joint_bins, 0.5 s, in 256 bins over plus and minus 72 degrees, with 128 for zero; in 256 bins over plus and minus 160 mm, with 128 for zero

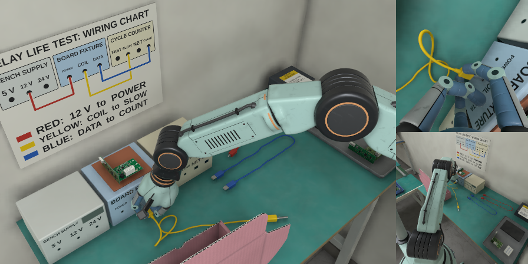R joints -39 55 61 -8 42 44, 537 456 846, 21 17 -96, 98 -4 21, 20, tips 0 28 100, 11 3 143, -14 2 143. Torso joints 255. Base. Camera -19 764 1681, 57 -48 -67, -64 -77 0

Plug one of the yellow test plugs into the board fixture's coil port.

129 129 126 129 129 127 29 128 128 128 128 128 128 128 128 128 128 128 128 128
